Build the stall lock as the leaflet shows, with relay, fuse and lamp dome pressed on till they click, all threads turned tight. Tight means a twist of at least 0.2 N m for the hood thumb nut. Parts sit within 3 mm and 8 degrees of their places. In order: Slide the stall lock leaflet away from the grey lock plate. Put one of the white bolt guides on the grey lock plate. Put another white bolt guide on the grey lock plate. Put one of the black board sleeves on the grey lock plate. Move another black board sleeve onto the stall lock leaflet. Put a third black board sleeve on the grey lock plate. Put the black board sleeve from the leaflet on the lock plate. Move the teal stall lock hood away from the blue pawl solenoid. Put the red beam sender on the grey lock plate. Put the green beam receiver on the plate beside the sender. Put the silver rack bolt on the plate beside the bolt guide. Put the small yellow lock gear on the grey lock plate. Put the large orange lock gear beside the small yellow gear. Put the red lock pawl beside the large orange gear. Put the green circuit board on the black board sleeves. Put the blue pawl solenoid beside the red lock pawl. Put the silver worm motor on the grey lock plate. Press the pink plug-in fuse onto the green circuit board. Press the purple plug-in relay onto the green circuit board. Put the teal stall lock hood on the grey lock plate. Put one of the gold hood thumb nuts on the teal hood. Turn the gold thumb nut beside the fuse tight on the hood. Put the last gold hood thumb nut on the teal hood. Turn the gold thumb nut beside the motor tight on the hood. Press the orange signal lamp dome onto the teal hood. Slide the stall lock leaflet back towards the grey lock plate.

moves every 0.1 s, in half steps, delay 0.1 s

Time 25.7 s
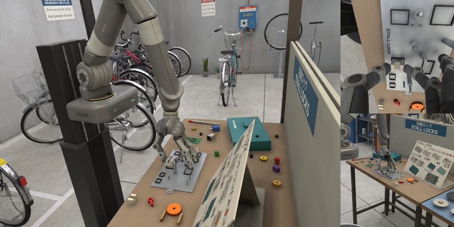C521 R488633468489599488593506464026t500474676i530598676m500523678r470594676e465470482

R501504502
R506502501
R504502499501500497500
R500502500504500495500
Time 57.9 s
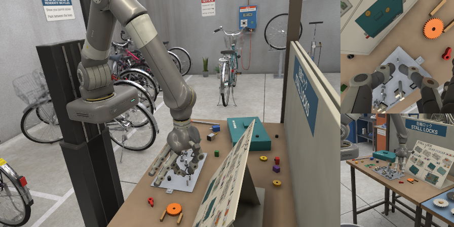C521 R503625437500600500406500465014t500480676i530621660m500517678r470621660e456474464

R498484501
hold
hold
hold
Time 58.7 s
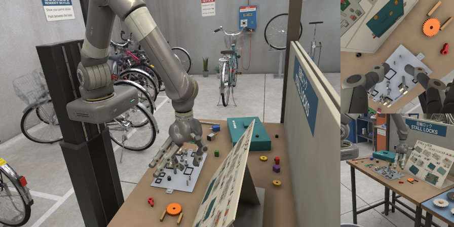C521 R506619438500600500404500473031t500472676i530624657m500526678r470624657e454471468

R605520537501558502500t500513496i500495504m500480493r500497503
R603526538500558500500t500501500i500501500m500499500r500500499e576542522
R590534532500552500500e572544523
R574540526500542500500r500502498e571544532
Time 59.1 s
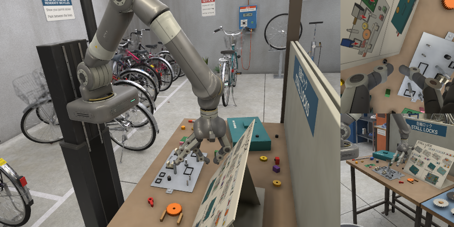C521 R529623446500600501401500516014t500479675i530623658m500516676r470623659e469478473

R546546516499524498500e557538530
R516544506499508498500e537528517
R499526498
R498506497499500498500
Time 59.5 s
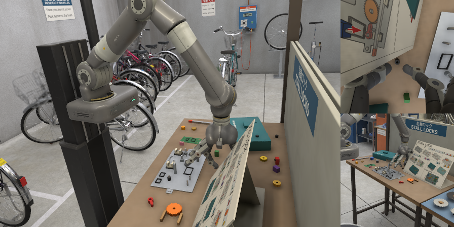C521 R537633449499600501405499531025t500475676i530625657m500523678r470625657e482486479

R498500501
hold
hold
hold
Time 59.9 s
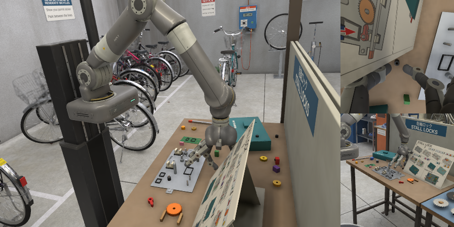C521 R537633449500600500405500531025t500475676i530625657m500523678r470625657e483487479

R499512498e509508506
R499524498e518516510
R500528500e520518509
R500522500e514514507
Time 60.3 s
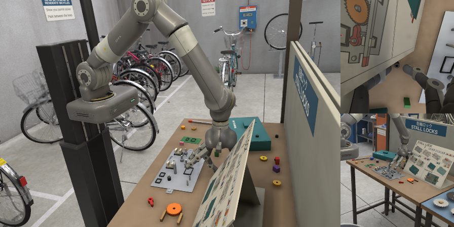C521 R537637449500600500405500531025t500475676i530625657m500523678r470625657e485489480

R499512498
R500504500
hold
hold
Rt500504500m500495500
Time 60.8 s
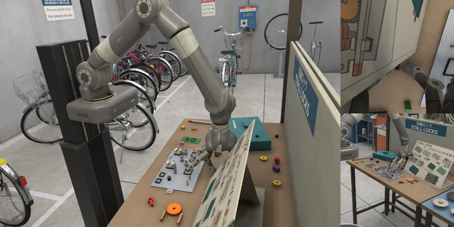C521 R537639449500600500405500531024t500475676i530625657m500523678r470625657e486490481

R500500500
hold
Rt500505500m500495500
Rm500495500
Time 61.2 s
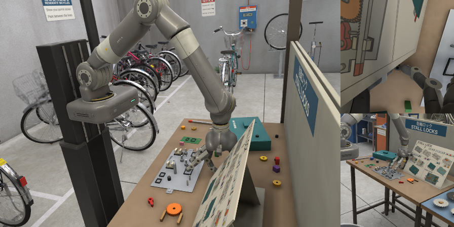C521 R537638449500600500405500531017t500478676i530625657m500518678r470625657e486490481

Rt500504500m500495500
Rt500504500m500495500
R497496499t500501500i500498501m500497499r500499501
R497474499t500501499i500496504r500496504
